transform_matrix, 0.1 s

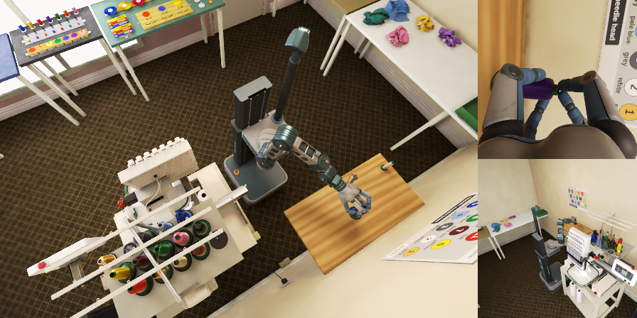R 698 100 195, 93 28 -24, 37 -63 69, 38, tips 0 -42 156, 15 0 151, 0 15 150, -36 0 156. Base. Camera 525 -544 1338, -31 21 -93, 54 84 1
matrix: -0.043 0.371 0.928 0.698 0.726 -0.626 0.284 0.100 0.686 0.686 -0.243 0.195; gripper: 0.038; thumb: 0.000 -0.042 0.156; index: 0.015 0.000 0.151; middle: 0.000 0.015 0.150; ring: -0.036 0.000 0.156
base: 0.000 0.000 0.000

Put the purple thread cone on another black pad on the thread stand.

matrix: -0.044 0.371 0.927 0.698 0.726 -0.626 0.285 0.101 0.686 0.686 -0.242 0.234; gripper: 0.022; thumb: 0.000 -0.028 0.152; index: 0.012 -0.001 0.149; middle: 0.000 0.013 0.149; ring: -0.017 -0.001 0.149
